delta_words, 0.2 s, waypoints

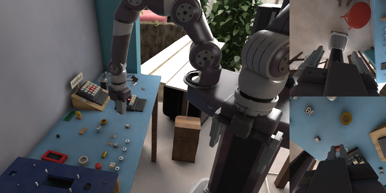R -115 540 746, 0 100 0, -79 0 61, 17. L 199 336 305, 0 100 0, -72 0 69, 94. Base. Camera 585, -1 53 85, 100 1 0

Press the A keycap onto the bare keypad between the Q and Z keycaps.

R right 8 up 18 away 32 cw 51 close 4 L right 1 away 1 tipaway 0 B500500500
